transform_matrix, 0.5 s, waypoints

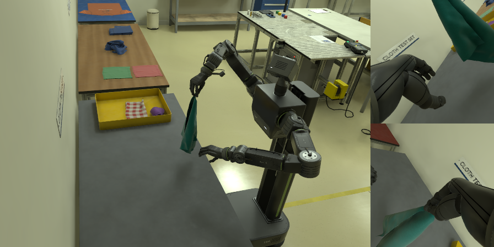R 527 -39 467, 13 6 -99, 89 42 14, 0, tips 12 40 102, 18 38 104, 4 43 106, -11 39 102, -23 40 92. L 527 187 233, 36 -35 -87, -62 61 -50, 46, tips 13 -10 104, 17 -68 105, 3 -68 105, -11 -69 102, -23 -71 92. Base. Camera 1027 1279 1236, -27 -78 -56, -96 28 6
right matrix: -0.429 0.895 0.125 0.527 0.903 0.425 0.056 -0.039 -0.003 0.137 -0.991 0.467; gripper: 0.000; thumb: 0.012 0.040 0.102; index: 0.018 0.038 0.104; middle: 0.004 0.043 0.106; ring: -0.011 0.039 0.102; little: -0.023 0.040 0.092
left matrix: -0.699 -0.620 0.357 0.527 -0.715 0.607 -0.347 0.187 -0.002 -0.497 -0.868 0.233; gripper: 0.046; thumb: 0.013 -0.010 0.104; index: 0.017 -0.068 0.105; middle: 0.003 -0.068 0.105; ring: -0.011 -0.069 0.102; little: -0.023 -0.071 0.092
base: 0.000 0.000 0.000

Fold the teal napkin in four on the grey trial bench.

right matrix: -0.428 0.895 0.126 0.527 0.904 0.425 0.056 -0.039 -0.004 0.138 -0.990 0.467; thumb: 0.018 0.067 0.083; index: 0.016 0.022 0.095; middle: 0.004 0.030 0.099; ring: -0.011 0.038 0.102
left matrix: -0.699 -0.619 0.357 0.527 -0.715 0.607 -0.347 0.187 -0.002 -0.498 -0.867 0.233; gripper: 0.045; index: 0.018 -0.068 0.105; little: -0.023 -0.070 0.092
